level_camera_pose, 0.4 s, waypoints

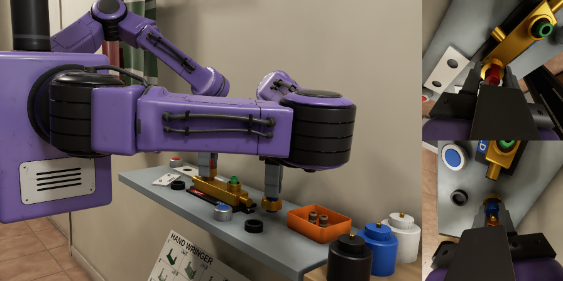R 143 281 837, 0 100 0, 35 0 94, 24. L 0 282 985, 0 100 0, -32 0 -95, 43. Base. Camera 347, 1 21 98, 100 -3 0
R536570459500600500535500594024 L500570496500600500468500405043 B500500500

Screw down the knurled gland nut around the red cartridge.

R536570459500600500536500593015 L500570496500600500403500475033
